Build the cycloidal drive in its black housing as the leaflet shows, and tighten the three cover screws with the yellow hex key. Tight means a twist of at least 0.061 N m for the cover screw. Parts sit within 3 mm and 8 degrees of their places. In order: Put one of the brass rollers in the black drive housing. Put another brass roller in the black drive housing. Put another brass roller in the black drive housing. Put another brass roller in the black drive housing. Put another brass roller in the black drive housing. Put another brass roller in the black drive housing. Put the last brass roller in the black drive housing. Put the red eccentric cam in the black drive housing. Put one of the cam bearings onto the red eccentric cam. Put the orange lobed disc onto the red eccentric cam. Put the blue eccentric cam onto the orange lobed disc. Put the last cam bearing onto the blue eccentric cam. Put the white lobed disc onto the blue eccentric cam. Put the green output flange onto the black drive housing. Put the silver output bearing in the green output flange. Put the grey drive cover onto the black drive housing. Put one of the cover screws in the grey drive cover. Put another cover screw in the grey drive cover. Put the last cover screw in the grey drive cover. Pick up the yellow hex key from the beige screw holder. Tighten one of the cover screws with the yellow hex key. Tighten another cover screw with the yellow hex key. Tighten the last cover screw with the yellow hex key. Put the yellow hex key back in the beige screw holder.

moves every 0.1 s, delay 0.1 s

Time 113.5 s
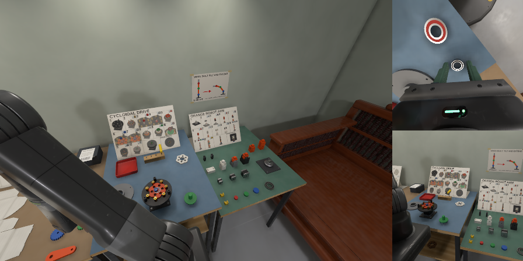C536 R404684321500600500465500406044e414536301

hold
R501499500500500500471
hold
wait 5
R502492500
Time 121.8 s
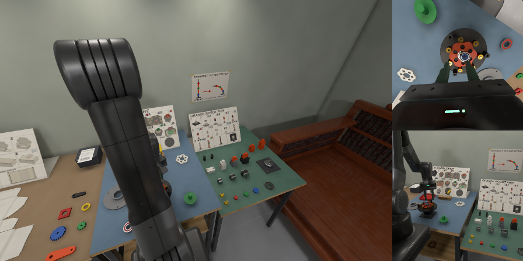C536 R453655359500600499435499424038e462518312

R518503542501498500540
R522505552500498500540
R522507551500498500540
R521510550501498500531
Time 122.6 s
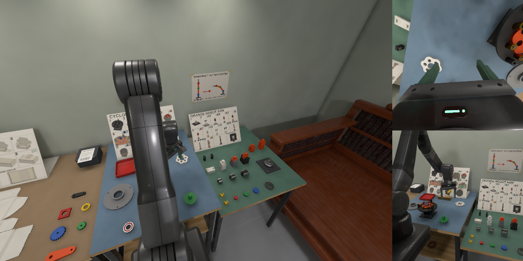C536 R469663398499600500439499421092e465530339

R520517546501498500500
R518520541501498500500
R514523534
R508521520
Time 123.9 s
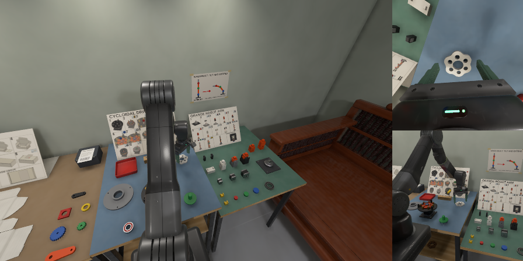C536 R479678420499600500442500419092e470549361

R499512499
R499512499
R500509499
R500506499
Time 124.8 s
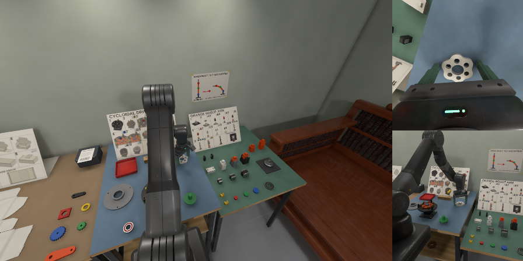C536 R479685420500600500442500419092e469553364

R500499500500499500460
R500500499500500500460
hold
hold
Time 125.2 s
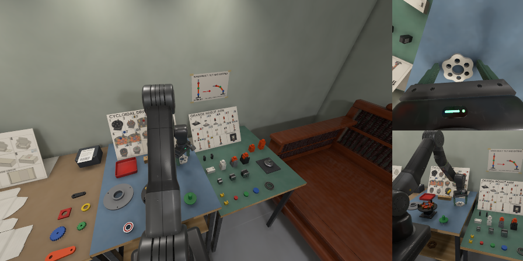C536 R479685421500600500442500418082e469553364

R499499499500500500460
R499499499500500500490
R500499499500500500490
R500499499500500500490
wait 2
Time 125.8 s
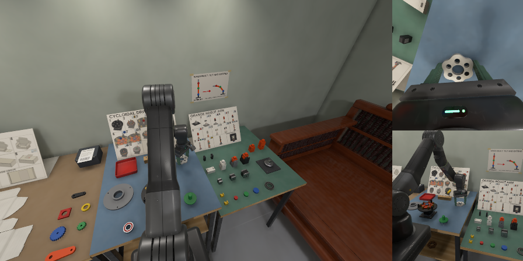C536 R479685421500600500442500418075e469553364

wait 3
R500491498
R499483495500498500500
R495474484500494500500
R490470472500489500500
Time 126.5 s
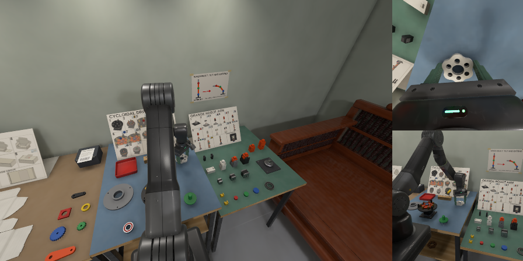C536 R479681420500600500443500418075e469550362

R486471462501485500500
R483475456500482500500
R483477453500481500500
R483477453500481500500
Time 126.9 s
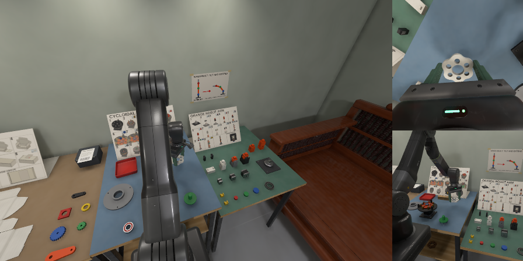C536 R473670405500600501462501408075e467537349

R483477453499481500500
R483478453499481500500
R483480452500481500500
R483483451500481500500
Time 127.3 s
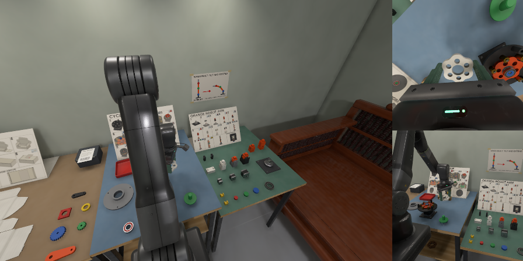C536 R465660385500600501490501401075e464526331

R482487451499480501500
R482491451499480501500
R484498457499483500500
R488505465500486500500
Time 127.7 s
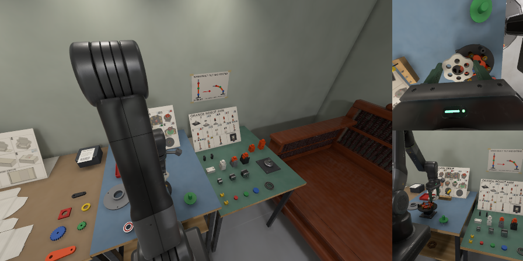C536 R458654364500600501519501402075e463518314

R492510479500491501500
R497512491
R499508498499499500500
hold
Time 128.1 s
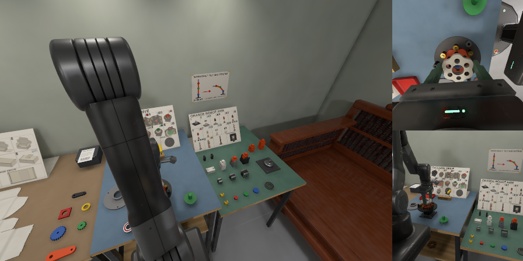C536 R454658355499600501533501406075e461518311

hold
R501500499
R501500500501500500500
R500502501503501501500
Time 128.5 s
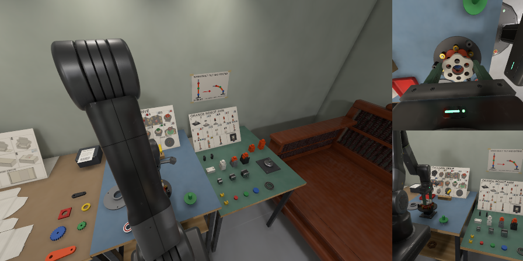C536 R454659354500600500534500406075e460518312

R499504501506501502500
R500505500507500502500
R500505499505500502500
R500504499503500501500
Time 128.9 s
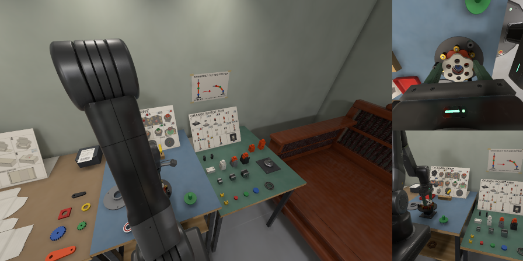C536 R454660355498600507533508406075e460518312

R501502498
R501501498
R501502499
R501503500
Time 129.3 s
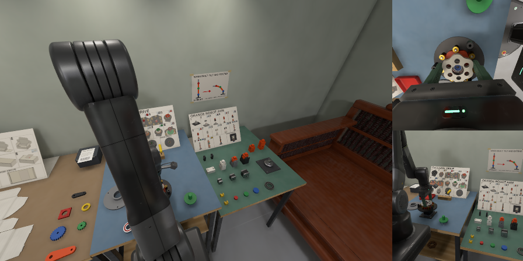C536 R454661355497599510533511406075e459518312

R500502501
R500501501499500500500
hold
R500501499497500499500
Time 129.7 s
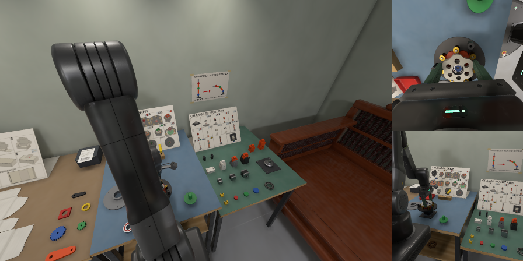C536 R454662355497600509533510406075e459519314

R500502498495500498500
R500503499494500498500
R500503500495500498500
R500503500497500499500
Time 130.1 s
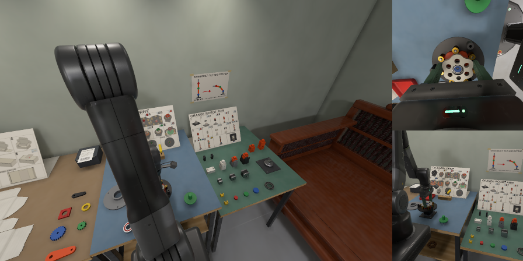C536 R454664355499600503533503406075e458520316

R501503500
hold
R500501500500500500500
hold
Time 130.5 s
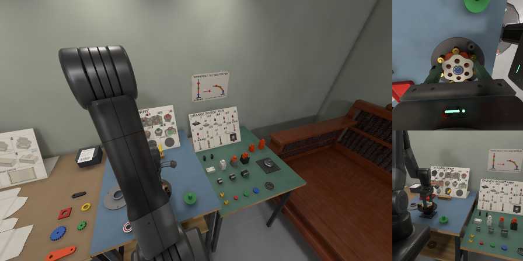C536 R454664355500600500533500405075e457521318

hold
R500500500
hold
hold
hold
R500500499500500500510
R500500499500500500506
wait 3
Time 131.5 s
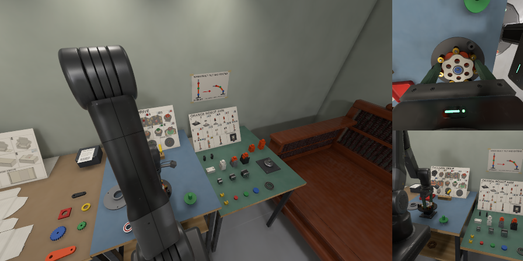C536 R454665355500600500533500406085e457521318

hold
hold
hold
R501492500
R502486500
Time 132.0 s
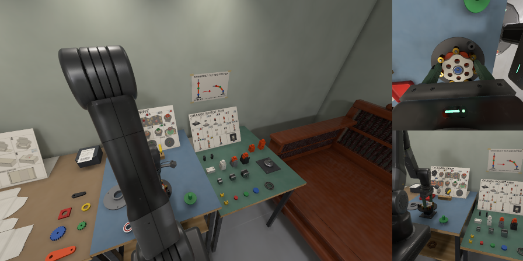C536 R454664355500600500533500406081e457521318

R501489499
R500496499
hold
hold
R511490499500505500463
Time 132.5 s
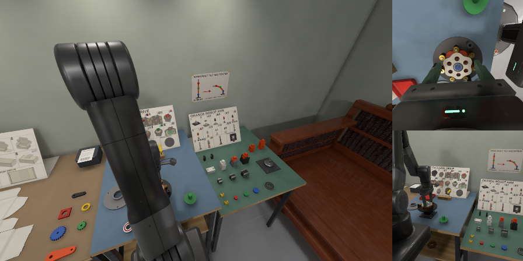C536 R454661355500600500533500406081e459519314

R524482498500511500500
R539488497500518500500
R549500497500523500500
R554507497500525500500
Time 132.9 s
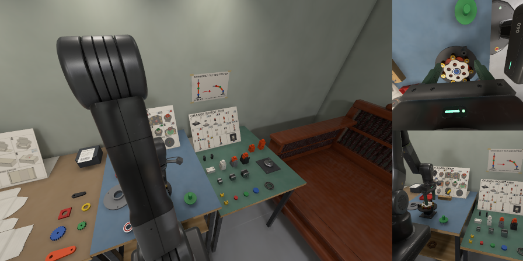C536 R463656354500600500518500402077e466516310

R554510497500525500500
R549516497500522499500
R540521498500518499500
R524520499500511499500
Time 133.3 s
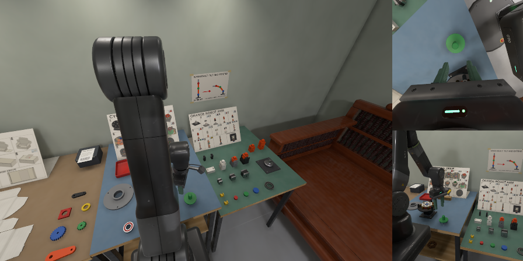C536 R485660353499600500482500402044e474518316

R510516499501505499500
R502509499
hold
hold
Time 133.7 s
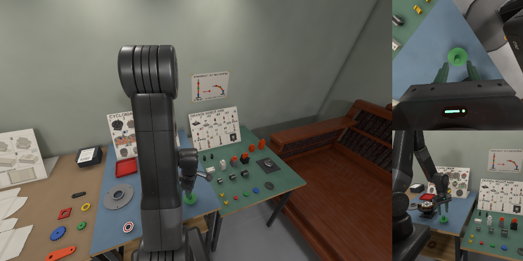C536 R492667352499600501471500404044e477521325

R500508500499500500500
R499516500499500499500
R499520500
R499519500
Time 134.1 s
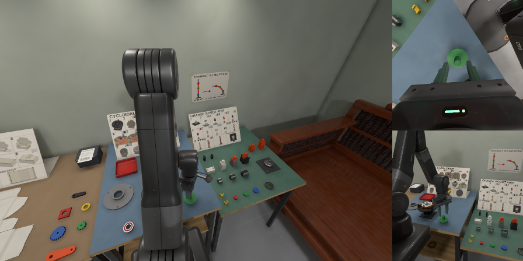C536 R492671353500600500472500404044e477524330

R500515499
R500510499
hold
R500501499
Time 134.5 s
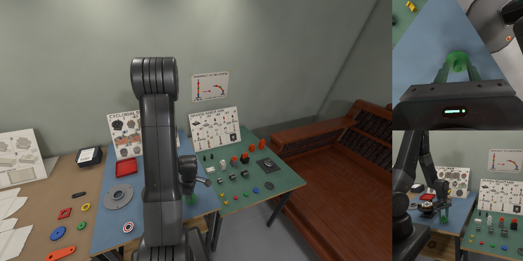C536 R492678353500600500472500404044e476529339

hold
hold
R500499500500500500460
R500499500500500500460
R500500499500500500460
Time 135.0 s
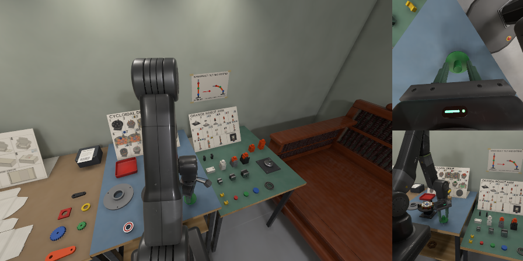C536 R492678353500600500472500404044e476529339

R500500499500500500465
hold
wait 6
R499492499
R498483499
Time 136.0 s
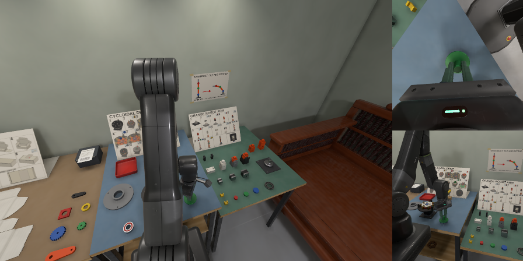C536 R492678353500600500472500404019e476529339

R492470499500499500500
R485459500500498500500
R478454499500497500500
R473456499500496500500
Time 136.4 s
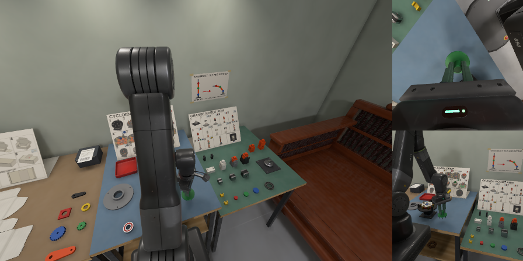C536 R488666353500600500473500404019e475521323

R465464500500495501500
R457473501500495501500
R450484501500494501500
R448493501500493501500
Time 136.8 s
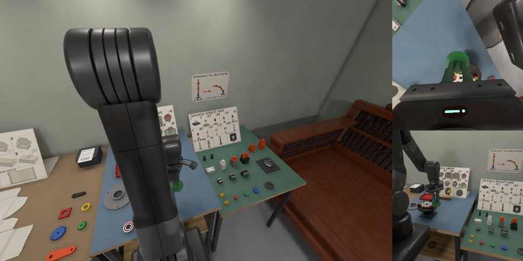C536 R474650353500600500479500402019e472514302

R453502501500494501500
R462509501500495501500
R477513501500497501500
R490514501500498501500
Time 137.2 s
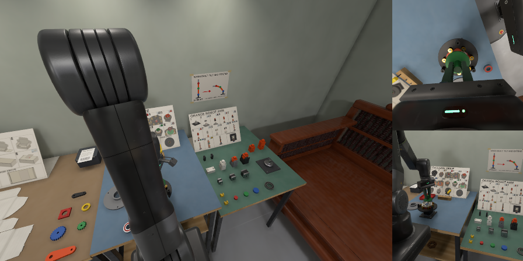C536 R454650354500600501488501401019e466515302

R498509500
hold
hold
hold
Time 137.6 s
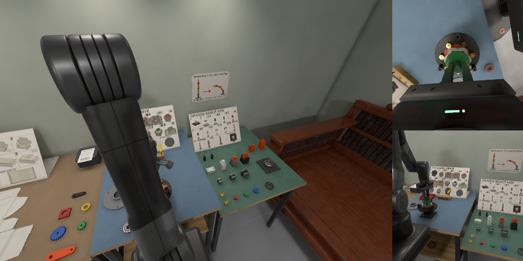C536 R452654354499600501490500400019e463516306

R500500500
R499502500499501500500
R498503500499501499500
R498504501
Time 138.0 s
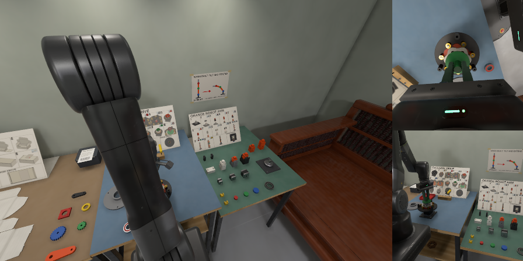C536 R451654354500600500489500401019e462516307

R499505500
R501505500
R502505500
R502504500
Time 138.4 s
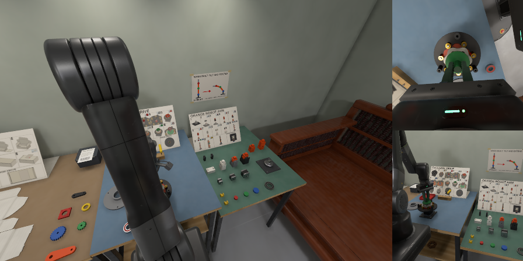C536 R451656354500600500489500401019e461517309

R501504500
R501504500
R500504499
R500504499
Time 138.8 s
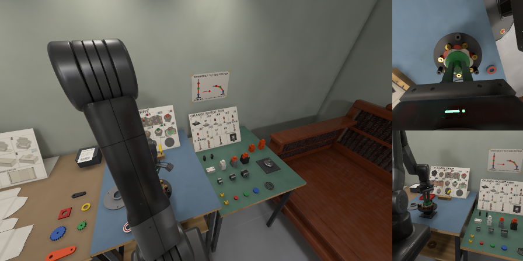C536 R452658354500600500489500401019e460518311

R500503499
R501502500
hold
hold
R500500500
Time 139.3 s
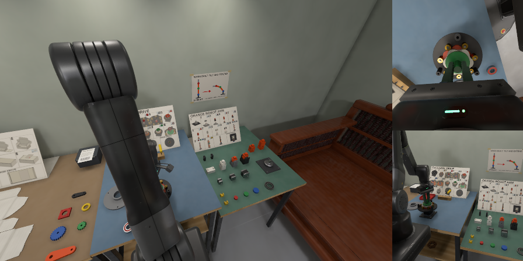C536 R451659354500600500489500401019e459518313

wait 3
R501500499500500500539
hold
hold
R500500500
hold
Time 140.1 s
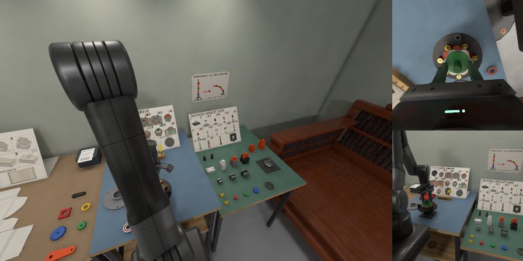C536 R452659354500600500489500401057e459518313

hold
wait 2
R500492499
R499483497500501500500
R493477489500506500500
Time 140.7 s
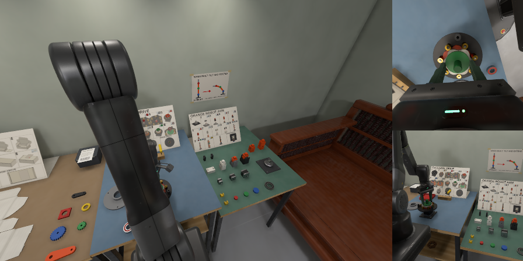C536 R452658354500600500489500401058e459518311

R486477480500511500500
R477487469500518500500
R470500461500523501500
R467512459500524501500
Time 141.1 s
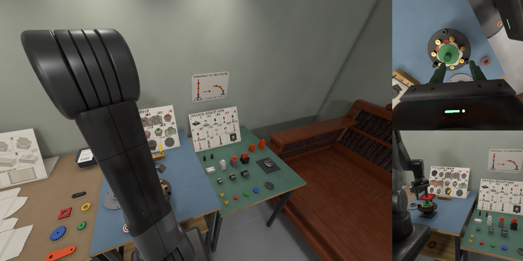C536 R445650346501600500473500404058e463514299

R469522459500524501500
R472531463500522501500
R475537468499519501500
R480540475499515501500
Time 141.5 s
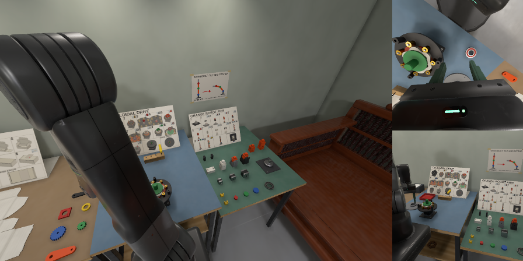C536 R432659330500600501442501419058e453516297

R486540482500511501500
R493532489500506501500
R497521495499503501500
R500509499
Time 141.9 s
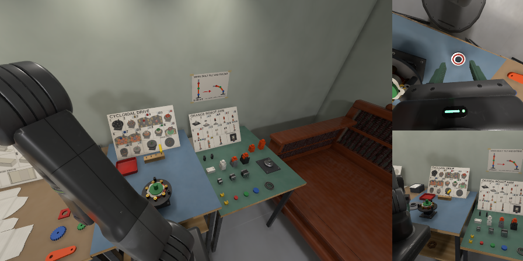C536 R426675321500600501429501430058e430526301

hold
R501500500
hold
hold
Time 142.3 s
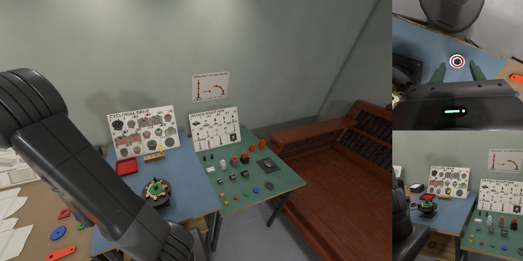C536 R425677321499600500428500431058e427528303

hold
R501506501
R501512501500500499500
R500514501
R500513500
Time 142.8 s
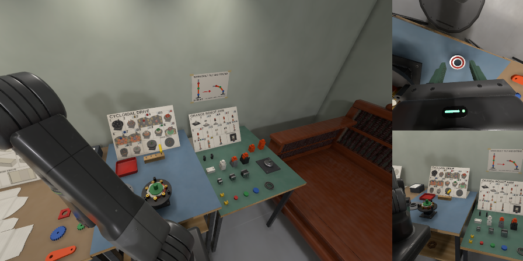C536 R425680321500600500428500431058e424530304

R501510500
R501507500
hold
hold
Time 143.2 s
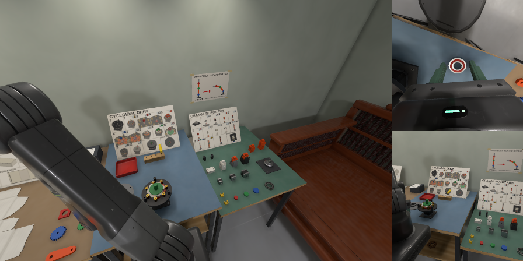C536 R425684321500600500428500431058e418535307

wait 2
R501500500500500500460
R501500500500500500460
R501500500500500500460
hold
R501499500500500500460
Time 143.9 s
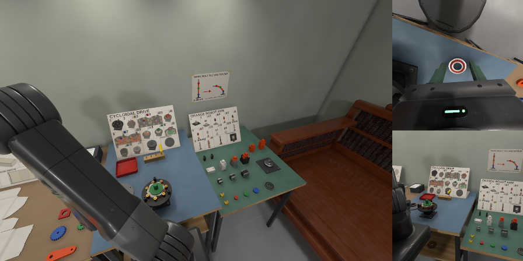C536 R425685321500600500428500431052e418535307

R501499500500500500490
R501499500500500500490
R501500500500500500490
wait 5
R501493500
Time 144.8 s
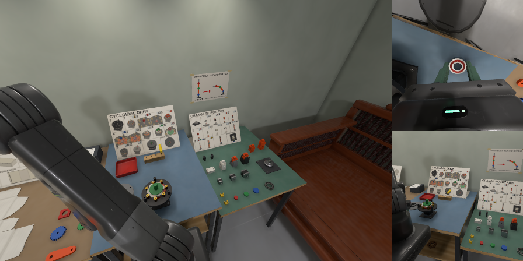C536 R425685322501600500428500431041e418535307

R502485501
R505473504
R509463509
R513459515
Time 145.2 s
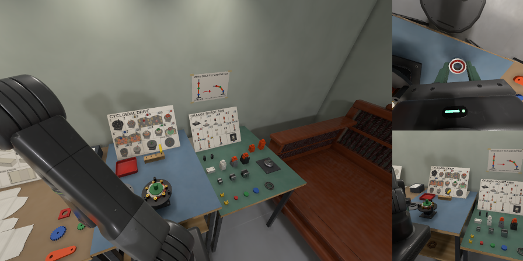C536 R426678322500600500428500431041e426529304

R516459519
R519461523
R522464526
R525470530501500500500
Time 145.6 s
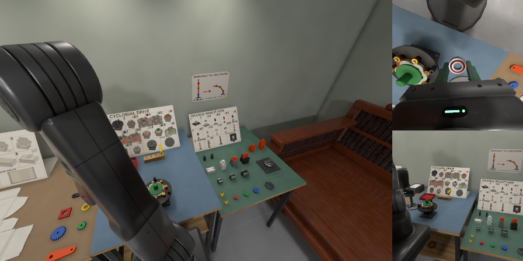C536 R432661330500600500428500431041e451517299

R526476534
R528481535
R527484535
R523493530
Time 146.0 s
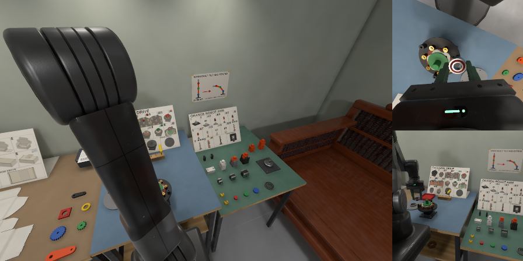C536 R443650344499600500428500431041e464514297

R518503523
R511509514
R504510506
R501507501
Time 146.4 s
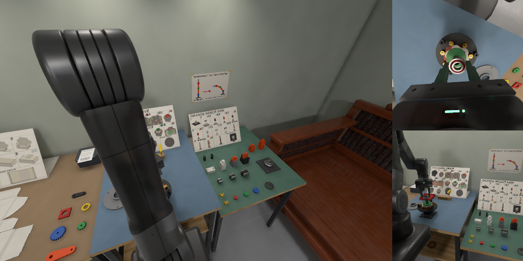C536 R451649353500600500428500431041e465515302

hold
hold
hold
R500501500
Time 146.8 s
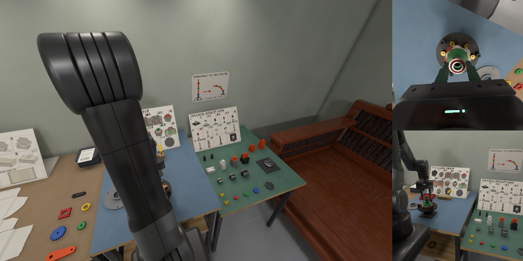C536 R452651354500600501428500431041e464515304

R500503501
R500504501499500500500
R500505501
R500505500
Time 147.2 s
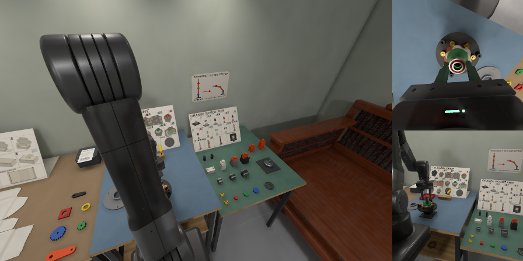C536 R452653354500600500428500431041e463516306

R500505499
R500505499
R500505500
R500505500
